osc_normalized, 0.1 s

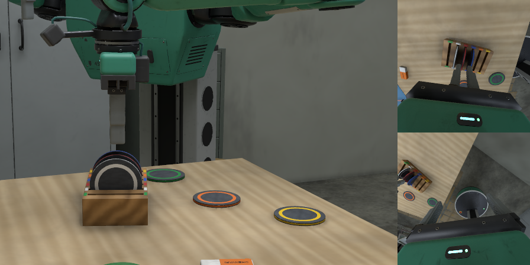R 577 27 282, 0 0 -100, 0 -100 0, 110. L 646 308 116, 0 -1 -100, -82 -58 1, 15. Camera 1436 836 322, -87 -44 -21, -45 89 2

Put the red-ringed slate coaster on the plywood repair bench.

[0.000, 0.000, 0.000, 0.000, 0.000, 0.000, -1.00, -0.001, 0.003, -0.002, 0.000, 0.000, 0.000, 0.73]
